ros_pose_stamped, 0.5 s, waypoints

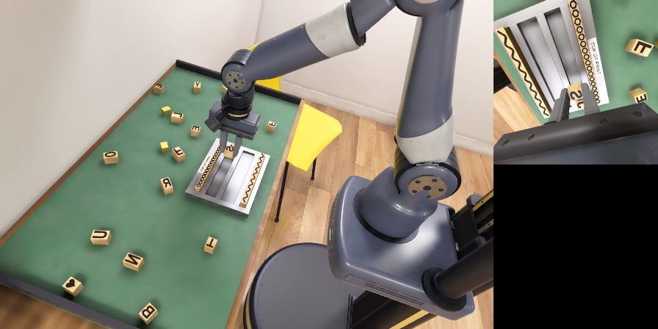R 476 -12 69, 0 0 -100, 100 -1 0, 23. Base. Camera 351 536 627, 9 -68 -73, -94 -29 15
pose: {position: {x: 0.4762, y: -0.0121, z: 0.0686}, orientation: {x: 0.710, y: 0.704, z: -0.001, w: 0.001}}
gripper: {position: 0.0231}
base: {forward: 0.0000, left: 0.0000, turn_left: 0.000}

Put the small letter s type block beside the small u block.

pose: {position: {x: 0.4762, y: -0.0128, z: 0.0594}, orientation: {x: 0.710, y: 0.704, z: 0.001, w: -0.001}}
gripper: {position: 0.0141}
